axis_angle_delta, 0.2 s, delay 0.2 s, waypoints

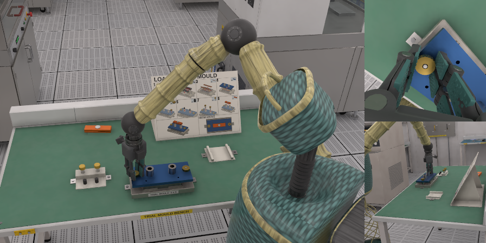R 704 -24 79, 0 1 -100, -14 -99 -1, 27. Base. Camera -223 731 1122, 56 -61 -56, -73 -69 3

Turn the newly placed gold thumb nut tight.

position: 0.1 0.1 0.2; rotation: -0.02 0.00 -1.00 28.0; gripper: 0.0
base: 0.0 0.0 0.1
